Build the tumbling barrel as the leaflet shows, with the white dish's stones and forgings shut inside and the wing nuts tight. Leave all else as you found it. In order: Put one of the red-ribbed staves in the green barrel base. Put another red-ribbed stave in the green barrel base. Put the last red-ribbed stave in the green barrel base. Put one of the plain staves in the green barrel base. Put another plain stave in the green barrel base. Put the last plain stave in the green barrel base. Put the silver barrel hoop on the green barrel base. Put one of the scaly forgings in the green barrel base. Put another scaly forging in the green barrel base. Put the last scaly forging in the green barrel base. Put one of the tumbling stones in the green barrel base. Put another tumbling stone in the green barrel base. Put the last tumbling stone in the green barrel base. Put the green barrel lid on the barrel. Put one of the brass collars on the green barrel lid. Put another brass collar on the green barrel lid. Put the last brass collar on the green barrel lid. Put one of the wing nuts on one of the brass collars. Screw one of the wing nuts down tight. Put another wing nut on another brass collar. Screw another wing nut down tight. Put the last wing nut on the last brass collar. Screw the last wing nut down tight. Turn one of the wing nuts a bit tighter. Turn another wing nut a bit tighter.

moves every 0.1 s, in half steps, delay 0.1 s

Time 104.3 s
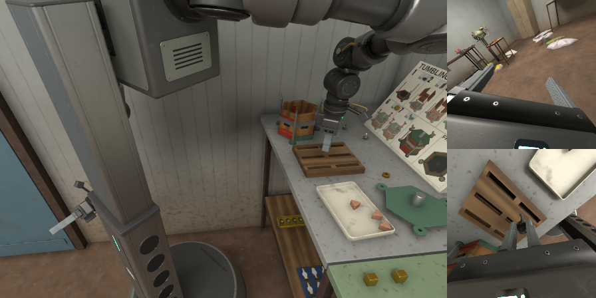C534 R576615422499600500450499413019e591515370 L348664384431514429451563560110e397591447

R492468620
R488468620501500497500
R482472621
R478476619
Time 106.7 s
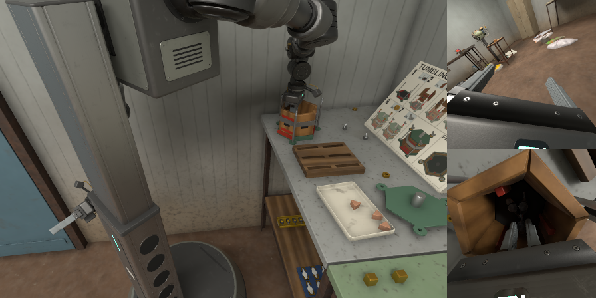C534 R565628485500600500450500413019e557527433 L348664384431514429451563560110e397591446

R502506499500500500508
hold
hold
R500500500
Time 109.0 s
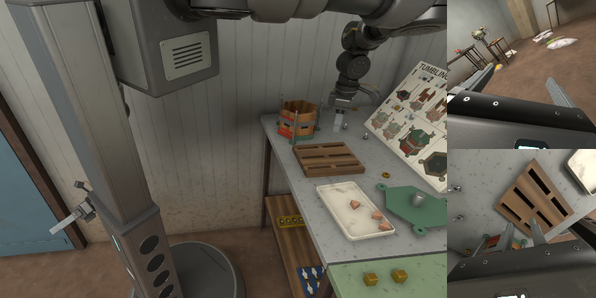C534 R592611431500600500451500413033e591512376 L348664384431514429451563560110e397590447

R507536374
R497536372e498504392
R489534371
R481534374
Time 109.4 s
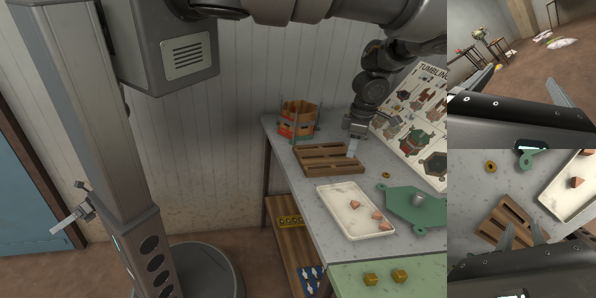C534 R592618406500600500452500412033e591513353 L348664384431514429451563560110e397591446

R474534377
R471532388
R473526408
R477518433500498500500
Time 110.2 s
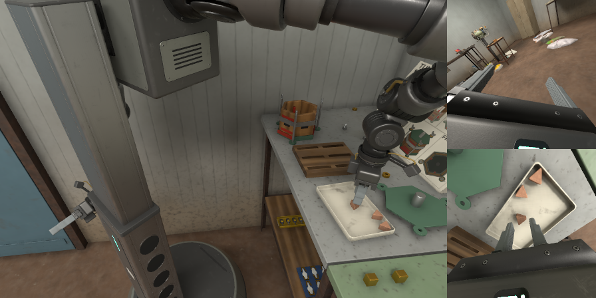C534 R585627374500600500453500412033e585514330 L348664384431514429451563560110e397591446

hold
hold
R499512503500506500500
R499524503500510500500
R498530501
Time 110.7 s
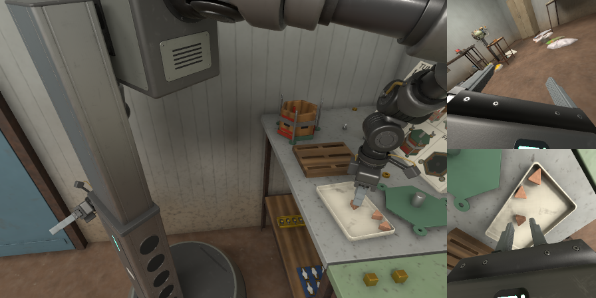C534 R585630374500600500449500414033e585515331 L348664384431514429451563560110e397591446

R500528500e503510514
R500524500
R500520500500500500467
hold
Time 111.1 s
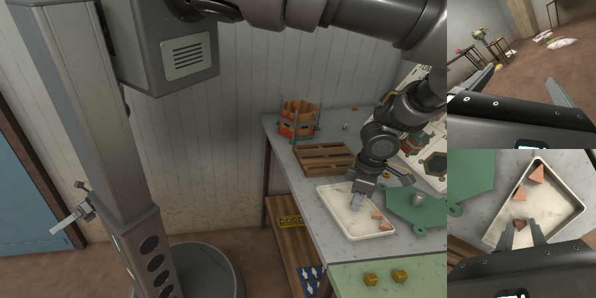C534 R585635374500600500449500414033e585518334 L348664384431514429451563560110e397590446

R500504500
hold
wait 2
R500486500
R500472504
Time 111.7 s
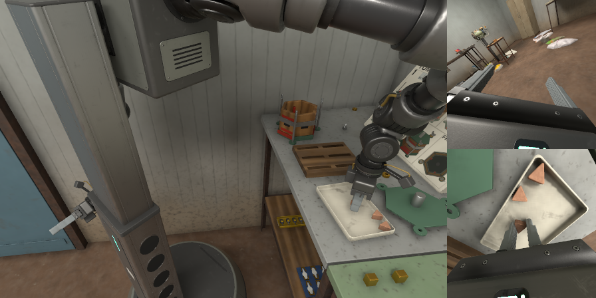C534 R585635374500600500449500414021e585518334 L348664384431514429451563560110e397590447

R501456518
R501448536
R501446561
R503452585
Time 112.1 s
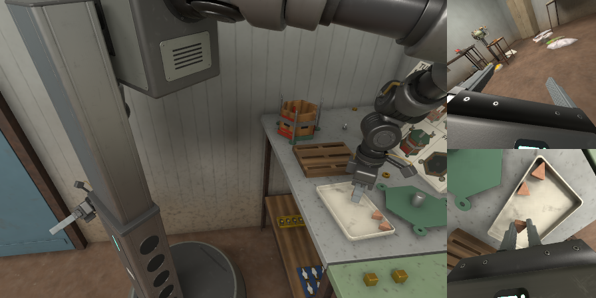C534 R585626379500600500448500414021e586514335 L348664384431514429451563560110e397590446

R502460608
R500468618e524496603
R496472623e519498610
R493472622e513496611
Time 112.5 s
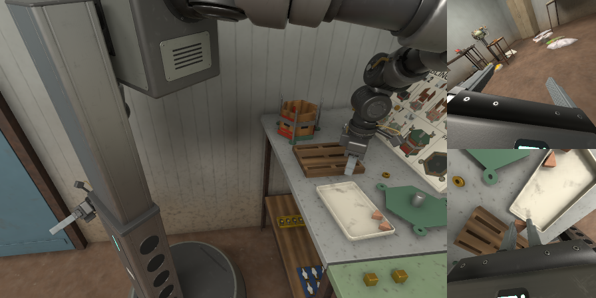C534 R585618400500600500449500414021e591513354 L348664384431514429451563560110e397590447

R488474620e505496611
R485472620e499494612
R481472620e493494609
R478472619e486494608
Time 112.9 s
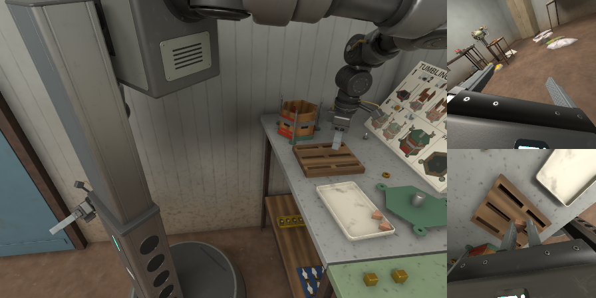C534 R583613425499600500449500414021e591512377 L348664384431514429451563560110e397591446

R475474618e479492612
R473474617
R468474617
R465478617
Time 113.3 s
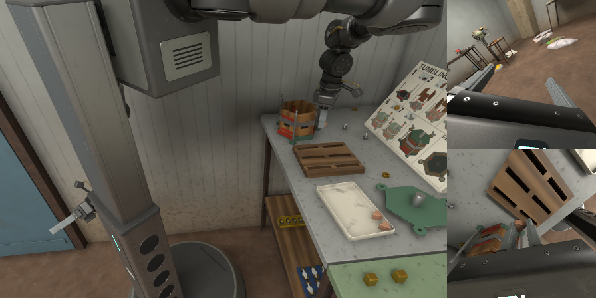C534 R579608446499600500449499414021e588511394 L348664384431514429451563560110e397591446

R461484617
R459490613
R460494603
R464496588
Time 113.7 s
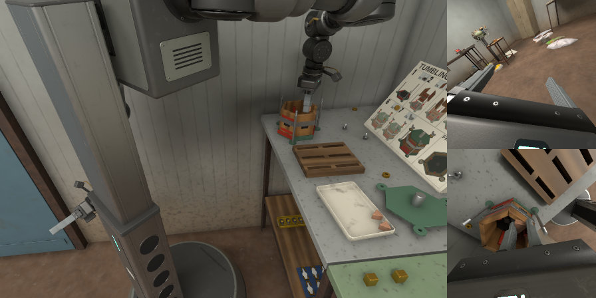C534 R570605473499600500449499414021e574511421 L348664384431514429451563560110e397591446

R473498563
R484500538
R492500515502500499500
R497500504
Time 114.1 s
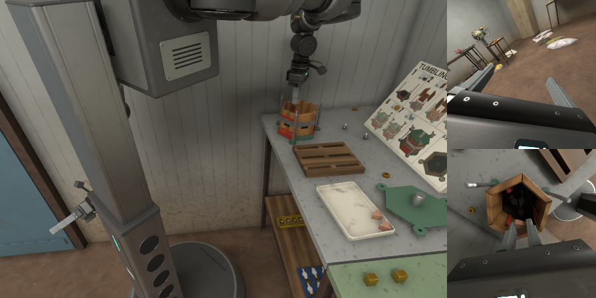C534 R565604485500600500449499414021e567511429 L348664384431514429451563560110e397591446

hold
hold
hold
R500510500
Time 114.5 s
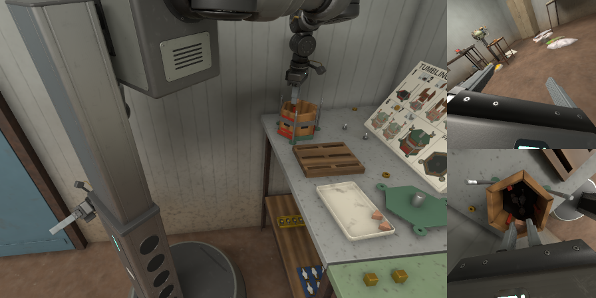C534 R565604485500600500448500414021e567511429 L348664384431514429451563560110e397591446

R500524500
R499546498
R501564497
R501576497
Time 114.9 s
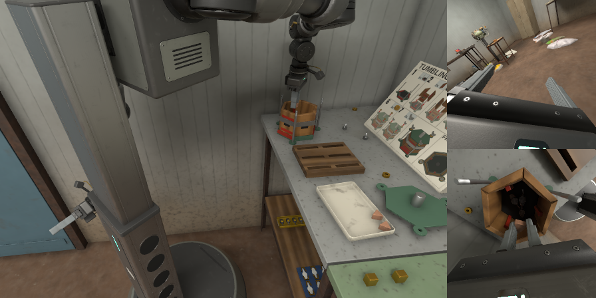C534 R565611485500600500449500414021e565515430 L348664384431514429451563560110e397591446

R500576500
R500568500
R500554500
R502532499
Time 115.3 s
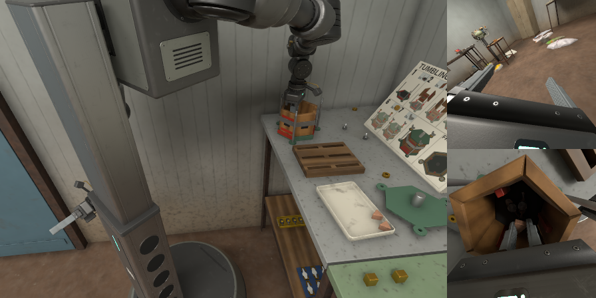C534 R565627485499600500449500414021e558526432 L348664384431514429451563560110e397591446

R499516498500500500510
R500508500500500500508
hold
hold
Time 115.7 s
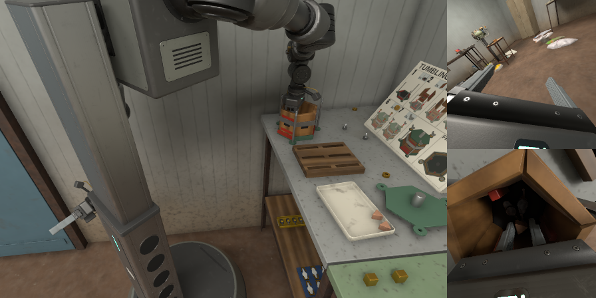C534 R565629485500600500449500414031e557528433 L348664384431514429451563560110e397591446

hold
hold
hold
hold
hold
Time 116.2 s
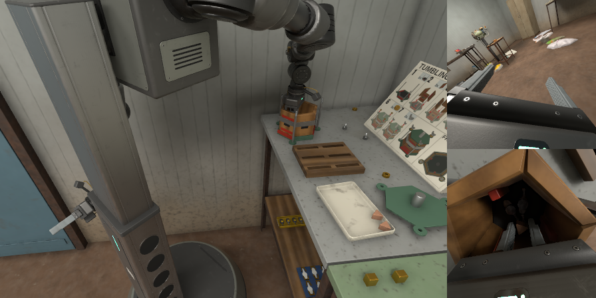C534 R565629485500600500449500414029e557528433 L348664384431514429451563560110e397591446

R500486500
R499468498
R502440499e533452489
R503420496
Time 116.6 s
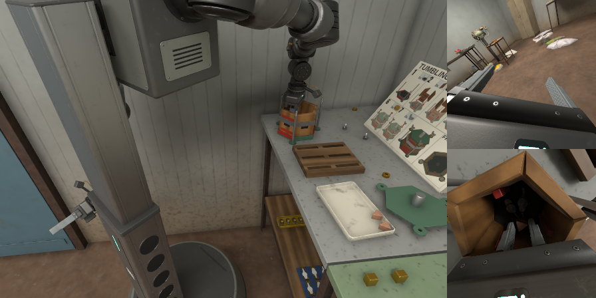C534 R565625485500600500449500414029e559526432 L348664384431514429451563560110e397591446

R509408488
R520410478500500500504
R540430456
R555456434
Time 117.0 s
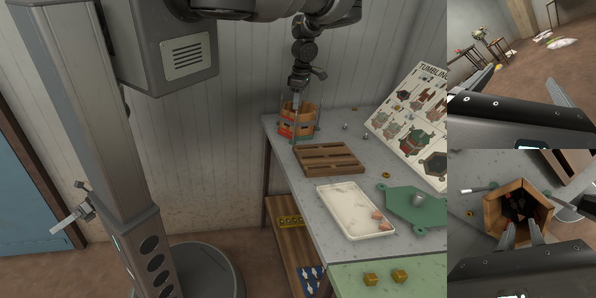C534 R569605480500600501449501414029e571511424 L348664384431514429451563560110e397591446

R569480413
R574496401
R571510391e556492401
R563518390498498501500
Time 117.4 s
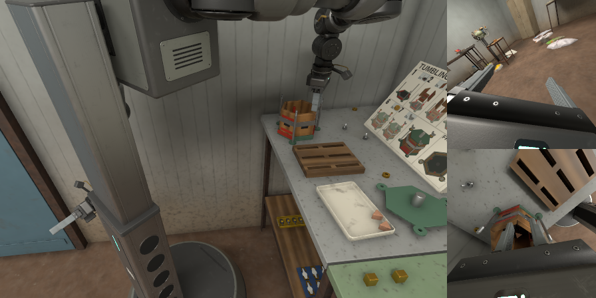C534 R583604461500600501449501414033e583509406 L348664384431514429451563560110e397591447

R559522386498492501500
R551526388500486500500
R544530385500480500500
R538532381500474500500
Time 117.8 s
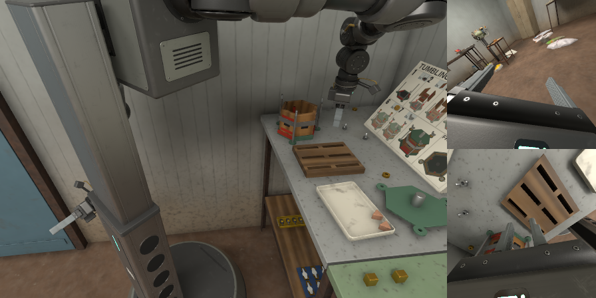C534 R594609437500600500457500410033e590510385 L348664384431514429451563560110e397591446

R532530378500470500500
R524530376500468500500e509498395
R516530375500468500500e504496398
R510530376500470500500e498498403
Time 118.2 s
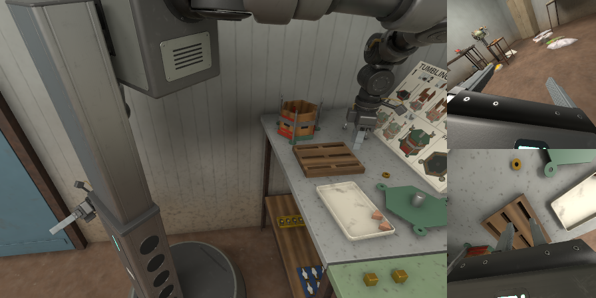C534 R599615412500600500477500403033e592510363 L348664384431514429451563560110e397591446

R503532376500470500500
R497530377500470500500
R490530373500470500500
R484528379500472500500
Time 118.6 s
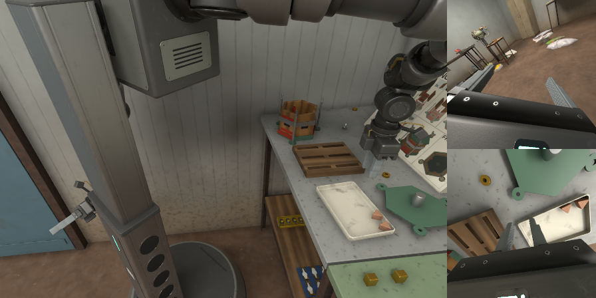C534 R599622387500600500498500400033e590510343 L348664384431514429451563560110e397590447

R482528387500474500500
R482524408500478500500
R486516432500484500500
R489510458500490500500
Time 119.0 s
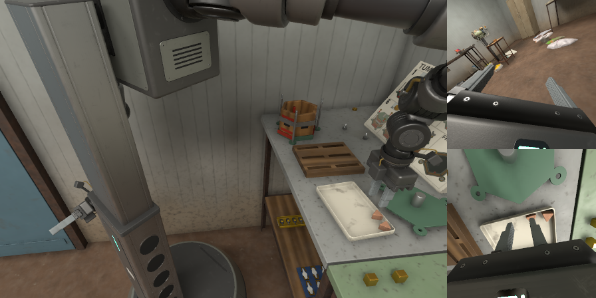C534 R595627367500600500514500401033e585510328 L348664384431514429451563560110e397590447

R494504481
hold
R500500500
hold
hold
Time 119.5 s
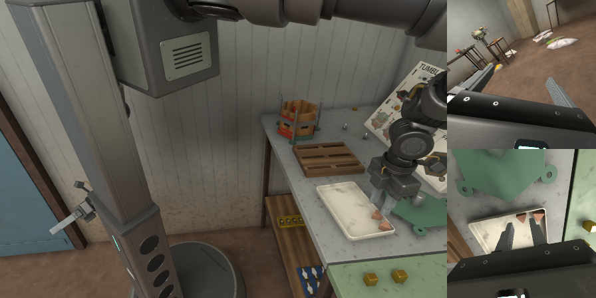C534 R595627365500600500516500401033e584510326 L348664384431514429451563560110e397590446

R498504501500510500500
R495510503500520500500
R495516503500520500500
R497520504500514500500
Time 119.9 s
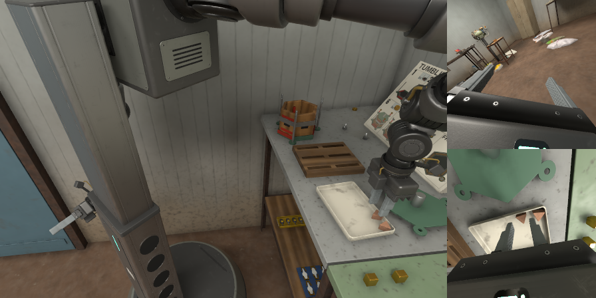C534 R594629365500600500506500400033e584511327 L348664384431514429451563560110e397590446

R498524501
R498524501
R499522498
R498518501500500500467
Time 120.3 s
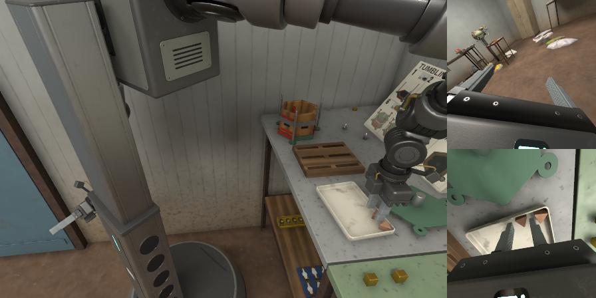C534 R594633365500600500503500400033e584513329 L348664384431514429451563560110e397590446

R498512501
R500504500
hold
hold
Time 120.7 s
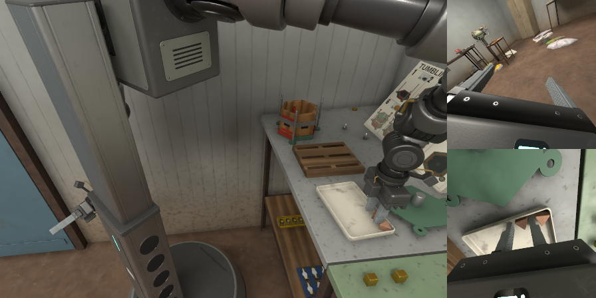C534 R594635365500600500503500400025e585515330 L348664384431514429451563560110e397590446

hold
hold
hold
R500500500500500500531
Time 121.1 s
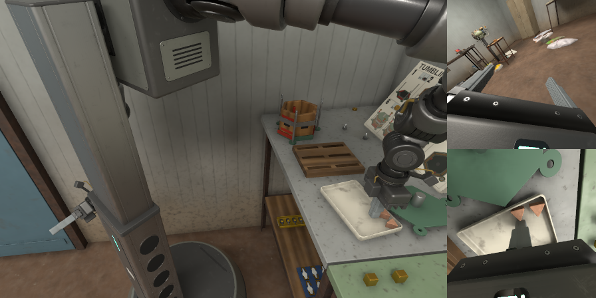C534 R594635365500600500503500400000e585515330 L348664384431514429451563560110e397590446

hold
hold
hold
hold
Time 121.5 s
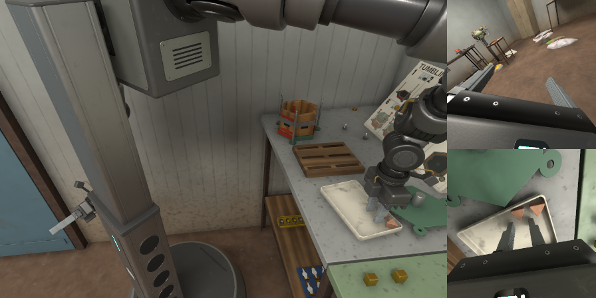C534 R594635365500600500503500400031e585515330 L348664384431514429451563560110e397590446

hold
R500498500
R500494500
R500486500
R500476500
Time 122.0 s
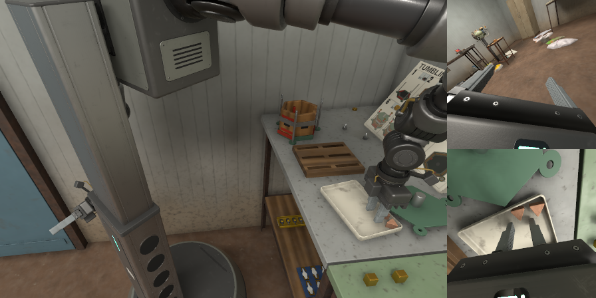C534 R594634365500600500503500400031e584514330 L348664384431514429451563560110e397590446

R500472500
R499470503
R500474500
R500482500
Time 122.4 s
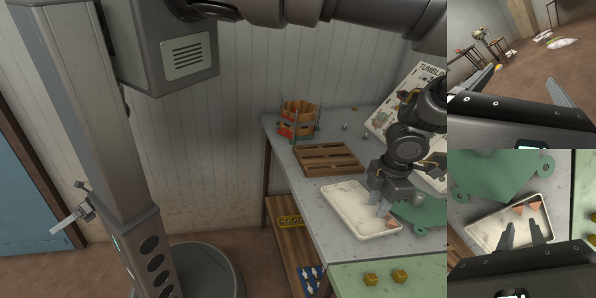C534 R594628365500600500503500400031e584511327 L348664384431514429451563560110e397590446

R500490500
hold
hold
hold
R500500500500508500500
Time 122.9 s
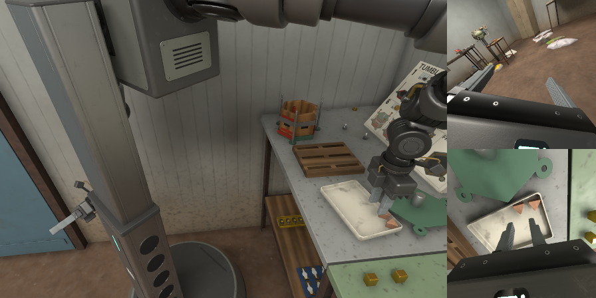C534 R594627365500600500503500400031e584511326 L348664384431514429451563560110e397590446

R503500501500520500500
R504500500500538500500
R507502501500556500500
R509502500500572500500
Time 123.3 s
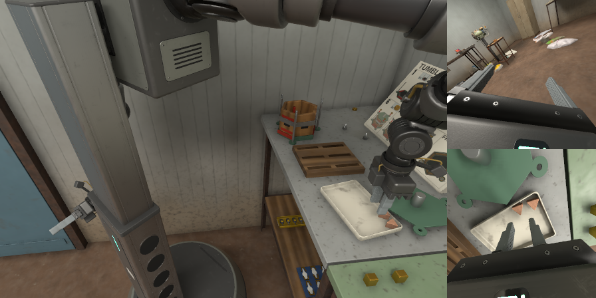C534 R594627365500600500484500401031e583511326 L348664384431514429451563560110e397590446

R512502501500580500500
R511504499500584500500
R512504501500586500500
R512502501500588500500
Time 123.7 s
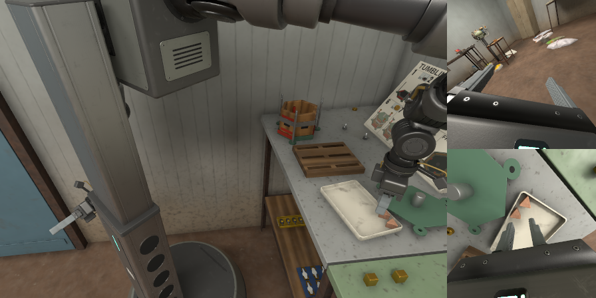C534 R597628365500600500433500425031e583513326 L348664384431514429451563560110e397590446

R512502501498586501500
R511504499498576501500e504500507
R507506501500564500500
R505504502500546500500
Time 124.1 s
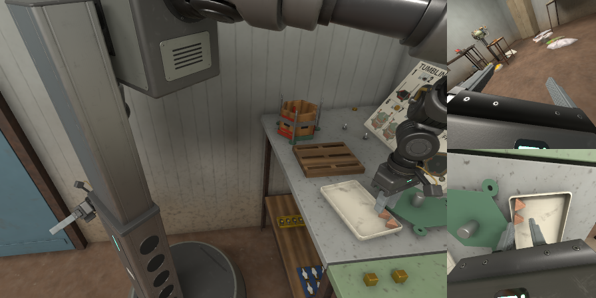C534 R599629365500600500404500473031e583514327 L348664384431514429451563560110e398591446

R503506501500528500500
R502510499500512500500
R500514500
R500514500
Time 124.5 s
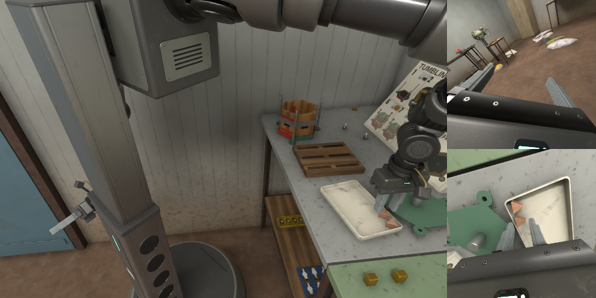C534 R600630365499600500400499491031e583515328 L348664384431514429451563560110e398591446

R500512500
R500508500
hold
R493500499
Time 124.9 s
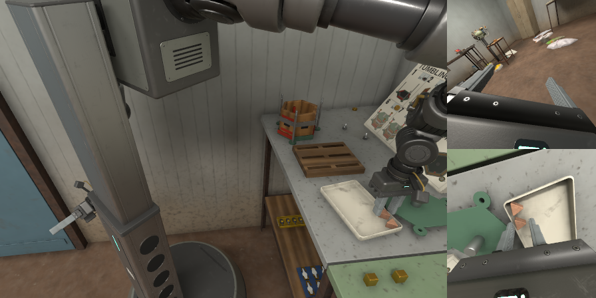C534 R600633365499600500400499491031e584516328 L348664384431514429451563560110e398591446

R486500499
R483500498
R483500498
R481498499
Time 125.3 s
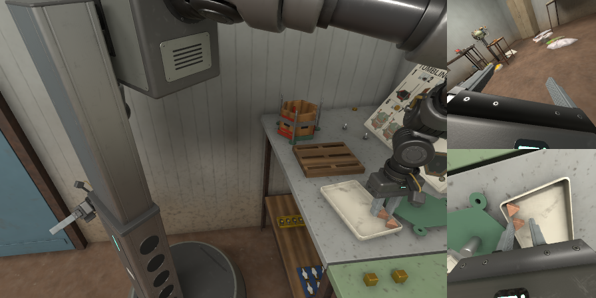C534 R597633365500600500400500491031e583516327 L348664384431514429451563560110e398591446

R484500500
R488500499
hold
hold
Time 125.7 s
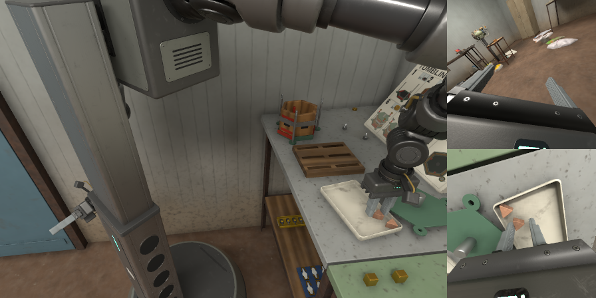C534 R594633365500600500400500491031e583516326 L348664384431514429451563560110e398591446

hold
R505500502
R510502501
R508510502
R503518501500500500469
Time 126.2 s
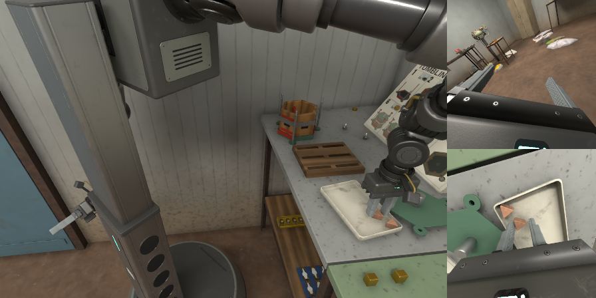C534 R595633365500600500400500491031e583516327 L348664384431514429451563560110e398591446

R500514500
hold
hold
hold
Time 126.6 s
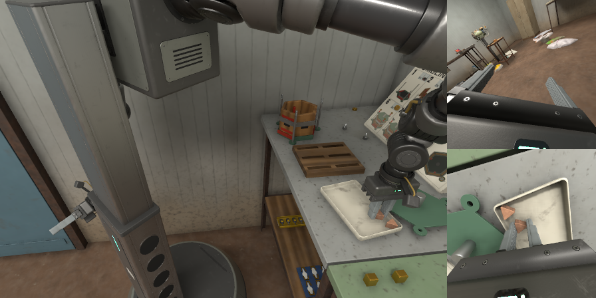C534 R596635365499600500400499491021e583518328 L348664384431514429451563560110e398591446

hold
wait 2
R500486500
R498472501
R497452511
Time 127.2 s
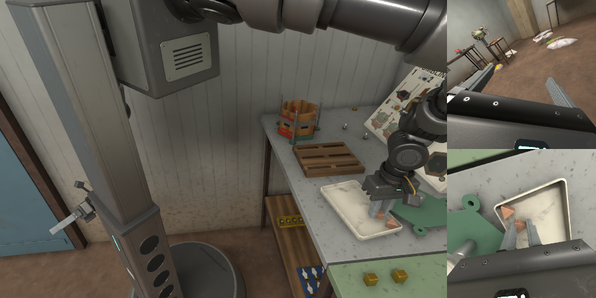C534 R596633365500600500400500491021e583516327 L348664384431514429451563560110e398591446

R495438525
R490436549
R485446572
R478462598
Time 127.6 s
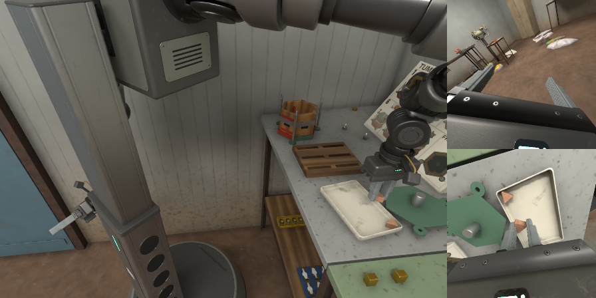C534 R594621374500600500400500491021e584512327 L348664383431514429451563560110e398591446

R476472615e531502586
R474478621
R474478621
R473480622
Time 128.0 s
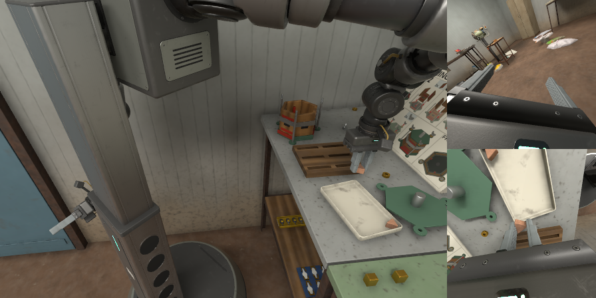C534 R589616398500600500400500491021e590513346 L348664384431514429451563560110e397590447

R473480622
R473480622
R475478623
R474478623e493496622
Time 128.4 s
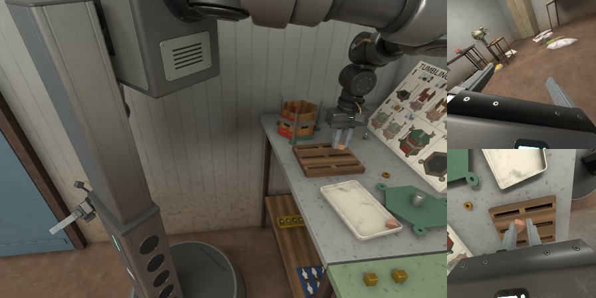C534 R584612422500600500400500491021e591515369 L348664384431514429451563560110e397590447

R471478623
R473478622
R474478621
R474482621
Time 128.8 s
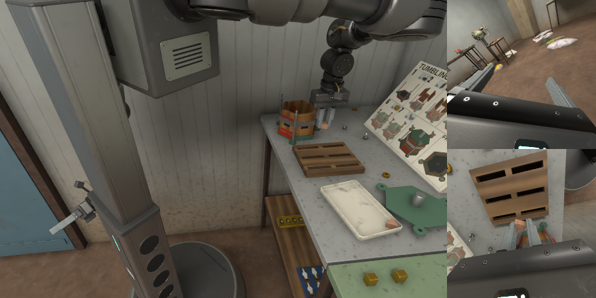C534 R578607447499600500400499491021e587514393 L348664384431514429451563560110e397591446

R474484621
R473488622
R474490619
R475494609e431490603
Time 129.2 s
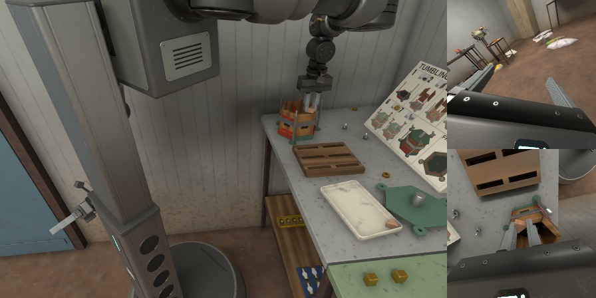C534 R573605472499600500400499491021e576514417 L348664384431514429451563560110e397591446

R480498593e431482594
R487498568e442484570
R492498543
R497498520
